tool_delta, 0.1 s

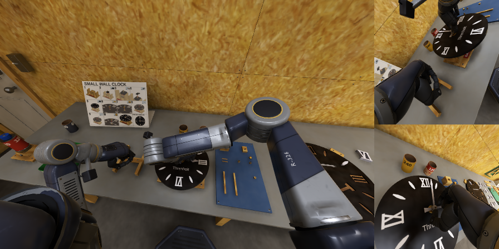R -17 508 293, 1 100 2, 71 -2 71, 8, tips 18 30 106, 18 63 108, 6 43 71, -10 40 63, -22 40 56. L -255 490 257, 0 100 0, -68 0 -73, 0, tips 17 -40 105, 19 -51 108, 7 -44 68, -10 -41 60, -22 -40 55. Base. Camera 633, 0 70 71, 100 0 0

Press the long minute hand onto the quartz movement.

R501499501500500500499t500501500i500500500m500500503r500500503l501499503 L500500500500500500501t500499500i501502499m500500500r500500500l501500499 B500500500
